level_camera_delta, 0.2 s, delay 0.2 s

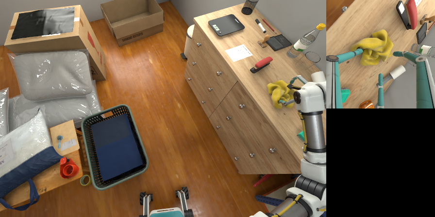R 672 682 392, 34 82 46, 69 -55 47, 101, tips 0 -69 198, 44 25 199, -44 26 200. Base. Head -6 66. Camera 1568, -1 91 41, 100 1 0

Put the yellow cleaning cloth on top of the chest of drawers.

R470436460497500502489t500517501i501500500m499500500 B500500500
